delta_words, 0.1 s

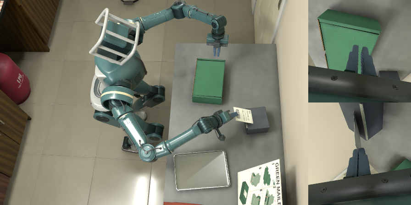R 209 1632 715, 74 50 45, -54 84 -3, 0. L 147 1619 1078, -4 97 -25, 98 -1 -19, 7. Base. Camera 2591, -11 89 44, 99 12 0

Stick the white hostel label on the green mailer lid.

R left 41 up 17 away 31 cw 2 tipleft 2 L left 1 tipaway 0 open 21 B500500500
